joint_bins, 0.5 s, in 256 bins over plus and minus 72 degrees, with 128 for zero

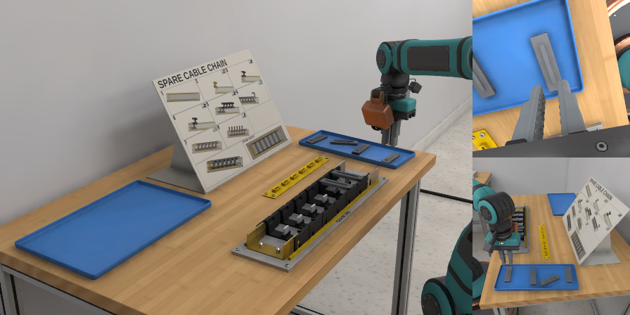R joints 26 -22 124 0 78 -123, 391 -160 915, 0 1 -100, -99 -12 0, 16. Camera -521 1189 1504, 70 -61 -37, -67 -75 -2

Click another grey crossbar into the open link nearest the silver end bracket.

129 129 130 128 125 125 37
